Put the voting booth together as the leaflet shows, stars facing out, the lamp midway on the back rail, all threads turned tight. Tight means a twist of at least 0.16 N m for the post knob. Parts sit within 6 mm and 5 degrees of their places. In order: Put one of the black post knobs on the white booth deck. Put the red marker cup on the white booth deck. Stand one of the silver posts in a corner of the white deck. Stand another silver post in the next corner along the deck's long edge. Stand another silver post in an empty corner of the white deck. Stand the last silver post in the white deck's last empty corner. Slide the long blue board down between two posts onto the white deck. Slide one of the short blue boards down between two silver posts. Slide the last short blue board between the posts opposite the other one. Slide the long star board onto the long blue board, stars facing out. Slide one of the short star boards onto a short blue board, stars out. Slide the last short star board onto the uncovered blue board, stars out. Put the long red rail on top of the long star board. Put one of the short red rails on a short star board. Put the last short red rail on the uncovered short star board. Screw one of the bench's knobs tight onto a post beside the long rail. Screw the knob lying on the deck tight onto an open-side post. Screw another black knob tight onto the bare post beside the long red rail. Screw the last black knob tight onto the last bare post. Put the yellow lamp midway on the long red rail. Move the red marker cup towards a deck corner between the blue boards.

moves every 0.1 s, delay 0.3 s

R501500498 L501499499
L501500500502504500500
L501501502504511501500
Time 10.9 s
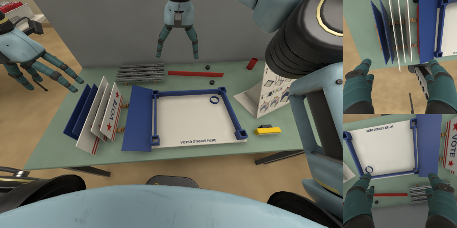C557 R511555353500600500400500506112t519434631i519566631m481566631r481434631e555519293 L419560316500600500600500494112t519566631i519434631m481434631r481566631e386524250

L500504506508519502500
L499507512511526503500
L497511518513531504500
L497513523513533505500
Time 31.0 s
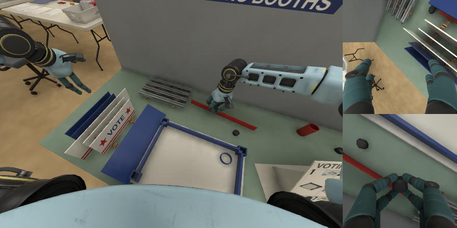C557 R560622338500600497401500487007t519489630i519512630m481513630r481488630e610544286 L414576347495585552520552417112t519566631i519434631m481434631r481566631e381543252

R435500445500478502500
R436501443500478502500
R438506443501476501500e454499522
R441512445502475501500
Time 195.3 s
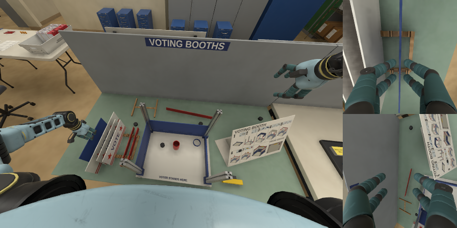C556 R612577335510585552495552415056t519463631i519536631m481536631r481464631e634549238 L374678324500600500401500510014t519515631i519485631m481485631r481516631e388573266

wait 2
Lt500495500i500506500m500505500r500495500
hold
Lt500495500i500506500m500506500r500495500
Lt500495500i500506500m500506500r500495500
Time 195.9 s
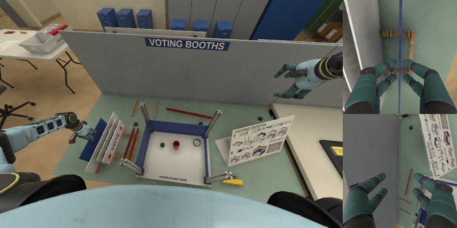C556 R612577335510585552495552415056t519463631i519536631m481536631r481464631e634549238 L374679324500600500401500510014t519515631i519485631m481485631r481516631e388575267

Lt500495500i500506500m500506500r500495500
Lt500499500m500505500r500495500
Lt500498499i500503498m500503499r500498499
Lt500487494i500519490m500518490r500483491
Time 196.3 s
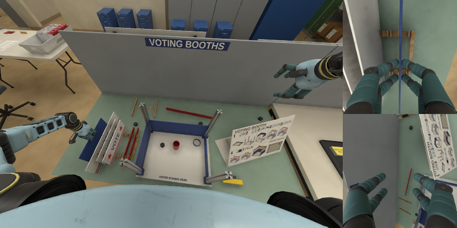C556 R612577335510585552495552415056t519463631i519536631m481536631r481464631e634549238 L374679324500600500401500510003t519510631i519491632m481490631r481511631e388575267

Lt500477487i500532478m500531478r500469479
Lt500471481i500539468m500539468r500461469
Lm500538469r500462470
Lt500473482
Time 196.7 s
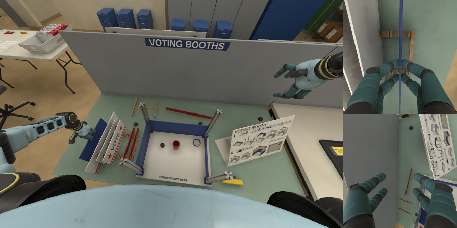C556 R612577335510585552495552415056t519463631i519536631m481536631r481464631e634549238 L374679324500600500401500510000t519509631i519493632m481493632r481509631e388575267

L500490499r500463471
L500476499501500499500
L500459499
L500447499
L503438501500501499500
L509429507
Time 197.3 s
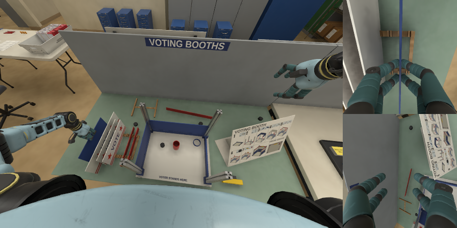C556 R612577335510585552495552415056t519463631i519536631m481536631r481464631e634549238 L374677324500600500401500511000t519507631i519494631m481494631r481507630e387573266

L518425514499502497500
L528424520498502497500
L538427524497502496500
L546431526497502496500
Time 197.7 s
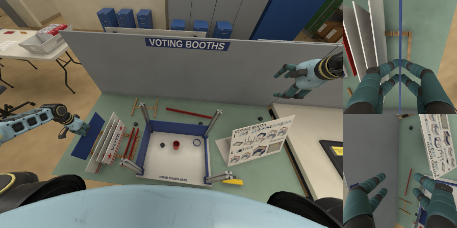C556 R612577335510585552495552415056t519463631i519536631m481536631r481464631e634549238 L374662324500600501401500511000t519507630i519494631m481494631r481507630e383563260

L552434526498501496500
L558438524498501496500e507498523
L562441521498501496500e509497526
L566443518
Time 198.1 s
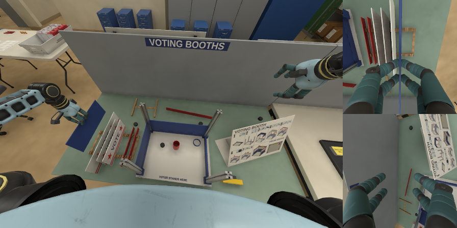C556 R612577335511585552495552415056t519463631i519536631m481536631r481464631e634549238 L385636332504600499401504513000t519507630i519494631m481494631r481507630e382559259

L568446516499501497500
L571448513499501497500
L573451510
L574453507
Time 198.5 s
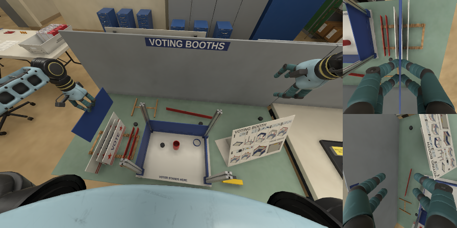C556 R612577335511585552495552415056t519463631i519536631m481536631r481464631e634549238 L404616339507600497401508514000t519507630i519494631m481494631r481507630e384558266

L575455504e525493538
L576457501500500499500
L577458498501500499500
L577460496
